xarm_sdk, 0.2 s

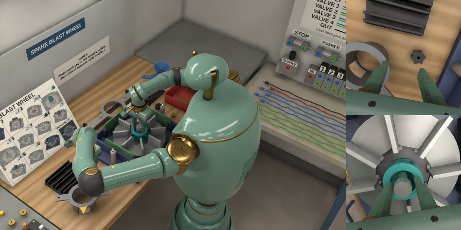R 395 -35 86, 0 0 -100, 100 -9 0, 39. L 431 297 91, 1 -1 -100, -12 -99 1, 54. Base. Camera -318 1110 1438, 31 -66 -69, -88 -47 5
right.set_servo_cartesian([394.7, -34.9, 85.9, -179.8, -0.2, 84.9])
right.set_gripper_position(304)
left.set_servo_cartesian([431.2, 297.4, 91.3, 179.7, -0.7, -6.7])
left.set_gripper_position(415)
base.move(0.0, 0.0, 0.0)

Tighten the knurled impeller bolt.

right.set_servo_cartesian([393.1, -35.5, 86.4, -180.2, 0.1, 79.9])
right.set_gripper_position(2)
left.set_servo_cartesian([431.1, 297.2, 91.3, 179.7, -0.7, -6.7])
base.move(-0.2, 0.2, 0.0)
